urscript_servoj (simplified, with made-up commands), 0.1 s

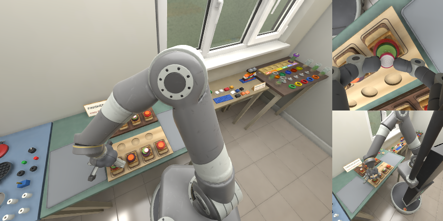R joints -34 29 48 120 -46 48 13, 183 450 90, 1 5 -100, 21 98 5, 18, tips 0 -23 158, 30 111 168, 0 19 160, -30 115 165. Torso joints 766. Base. Camera 15 160 778, 61 2 -79, 4 -100 0
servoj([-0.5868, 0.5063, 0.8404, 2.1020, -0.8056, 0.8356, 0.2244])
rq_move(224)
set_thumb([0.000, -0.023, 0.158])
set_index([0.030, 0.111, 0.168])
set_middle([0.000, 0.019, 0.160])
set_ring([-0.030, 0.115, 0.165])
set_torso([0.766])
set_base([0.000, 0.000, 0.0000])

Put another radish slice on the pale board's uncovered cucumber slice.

servoj([-0.5898, 0.5218, 0.8375, 2.1034, -0.8247, 0.8257, 0.2442])
rq_move(249)
set_thumb([0.000, -0.021, 0.157])
set_index([0.030, 0.116, 0.164])
set_middle([0.000, 0.015, 0.159])
set_ring([-0.030, 0.117, 0.163])
set_base([0.000, 0.000, -0.0001])
